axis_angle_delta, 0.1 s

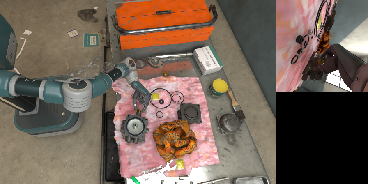R 616 -249 54, -32 -85 -41, 94 -35 0, 11, tips 14 28 124, 15 63 126, 6 45 63, -10 43 55, -22 42 50. Camera 553 -514 862, 8 40 -91, 99 -15 2

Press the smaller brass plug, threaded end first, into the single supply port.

gripper: 1.4; thumb: 0.0 -0.2 0.0; index: 0.0 0.1 0.0; ring: 0.0 0.0 0.0; little: 0.1 0.0 0.0
